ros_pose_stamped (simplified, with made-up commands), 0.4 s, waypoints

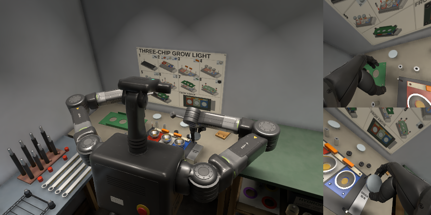R 476 -78 122, 0 0 -100, 100 -3 0, 54, tips 15 10 124, 24 80 125, 6 79 125, -10 40 58, -21 40 53. L 553 268 153, 0 0 -100, -88 -48 1, 67, tips 15 -5 124, 24 -88 126, 6 -88 125, -10 -40 66, -22 -39 60. Base. Camera -409 -324 896, 76 37 -54, 39 -92 -7
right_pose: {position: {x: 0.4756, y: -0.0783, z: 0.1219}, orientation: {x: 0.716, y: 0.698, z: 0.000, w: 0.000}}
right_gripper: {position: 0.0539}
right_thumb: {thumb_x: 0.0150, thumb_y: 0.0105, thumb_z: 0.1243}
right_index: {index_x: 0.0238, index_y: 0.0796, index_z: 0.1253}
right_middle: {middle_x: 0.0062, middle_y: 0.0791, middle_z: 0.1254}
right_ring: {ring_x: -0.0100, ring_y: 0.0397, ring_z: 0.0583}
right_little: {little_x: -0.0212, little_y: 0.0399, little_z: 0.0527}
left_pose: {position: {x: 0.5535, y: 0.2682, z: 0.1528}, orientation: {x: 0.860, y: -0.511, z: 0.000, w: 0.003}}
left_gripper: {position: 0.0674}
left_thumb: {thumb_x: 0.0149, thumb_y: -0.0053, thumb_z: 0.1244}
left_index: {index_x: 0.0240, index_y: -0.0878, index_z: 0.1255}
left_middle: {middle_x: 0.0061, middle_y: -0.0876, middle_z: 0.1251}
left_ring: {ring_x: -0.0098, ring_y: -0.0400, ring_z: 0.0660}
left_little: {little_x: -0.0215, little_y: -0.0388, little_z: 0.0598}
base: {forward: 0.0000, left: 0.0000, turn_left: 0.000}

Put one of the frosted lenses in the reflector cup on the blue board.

right_pose: {position: {x: 0.4597, y: 0.0000, z: 0.1384}, orientation: {x: 0.716, y: 0.698, z: 0.000, w: -0.001}}
right_gripper: {position: 0.0393}
right_thumb: {thumb_x: 0.0152, thumb_y: 0.0222, thumb_z: 0.1234}
right_index: {index_x: 0.0228, index_y: 0.0734, index_z: 0.1252}
right_middle: {middle_x: 0.0062, middle_y: 0.0741, middle_z: 0.1244}
right_ring: {ring_x: -0.0098, ring_y: 0.0423, ring_z: 0.0561}
right_little: {little_x: -0.0213, little_y: 0.0415, little_z: 0.0505}
left_pose: {position: {x: 0.5533, y: 0.2689, z: 0.1525}, orientation: {x: 0.860, y: -0.511, z: 0.000, w: 0.003}}
left_gripper: {position: 0.0675}
left_thumb: {thumb_x: 0.0150, thumb_y: -0.0054, thumb_z: 0.1244}
left_index: {index_x: 0.0240, index_y: -0.0880, index_z: 0.1255}
left_middle: {middle_x: 0.0061, middle_y: -0.0877, middle_z: 0.1252}
left_ring: {ring_x: -0.0099, ring_y: -0.0404, ring_z: 0.0655}
left_little: {little_x: -0.0213, little_y: -0.0388, little_z: 0.0598}
